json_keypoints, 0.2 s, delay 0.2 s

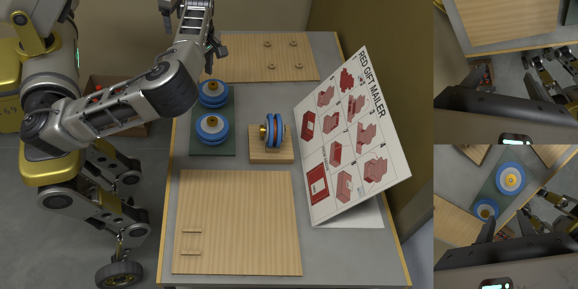R 418 -34 212, 0 0 -100, -79 -61 0, 46. L 400 322 141, 0 0 -100, -58 -82 0, 83. Base. Camera 269 -777 909, 15 58 -80, 97 -25 0
{"right": {"points": [418.2, -34.2, 331.7, 444.4, -14.3, 211.7, 392.0, -54.6, 211.7]}, "left": {"points": [400.4, 322.0, 260.9, 370.5, 279.7, 141.1, 429.9, 363.8, 140.8]}, "base": [0.0, 0.0, 0.000]}

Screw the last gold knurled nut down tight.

{"done": true}
